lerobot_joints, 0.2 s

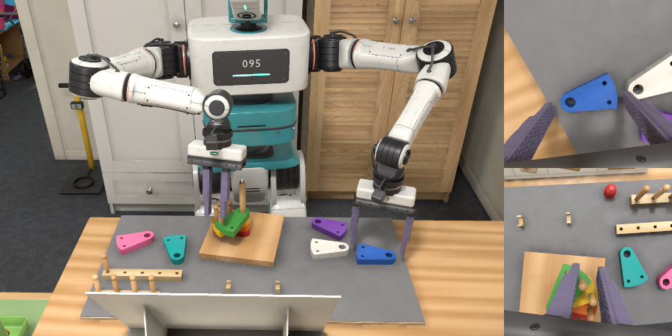R joints 104 31 -103 112 -94 82 -79, 449 -114 949, 22 -8 -97, -33 -95 0, 27. L joints 105 44 -125 91 -79 66 17, 498 279 857, 0 0 -100, -40 -92 0, 108. Torso joints 362. Base. Camera 1426 -102 1681, -84 7 -53, 9 100 -1
{"right_j1.pos": 104.1, "right_j2.pos": 30.5, "right_j3.pos": -103.3, "right_j4.pos": 112.4, "right_j5.pos": -94.4, "right_j6.pos": 82.4, "right_j7.pos": -79.2, "right_grip.pos": 21, "left_j1.pos": 104.7, "left_j2.pos": 44.2, "left_j3.pos": -124.7, "left_j4.pos": 91.0, "left_j5.pos": -78.8, "left_j6.pos": 66.0, "left_j7.pos": 17.4, "left_grip.pos": 84, "t1.pos": 361.6, "forward.pos": 0.0, "left.pos": 0.0, "turn_left.pos": 0.0}

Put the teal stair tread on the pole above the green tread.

{"right_j1.pos": 101.1, "right_j2.pos": 33.0, "right_j3.pos": -102.6, "right_j4.pos": 102.4, "right_j5.pos": -88.4, "right_j6.pos": 82.7, "right_j7.pos": -79.3, "right_grip.pos": 21, "left_j1.pos": 104.7, "left_j2.pos": 44.2, "left_j3.pos": -124.7, "left_j4.pos": 91.0, "left_j5.pos": -78.8, "left_j6.pos": 66.0, "left_j7.pos": 17.4, "left_grip.pos": 84, "t1.pos": 361.4, "forward.pos": 0.1, "left.pos": 0.0, "turn_left.pos": 0.0}
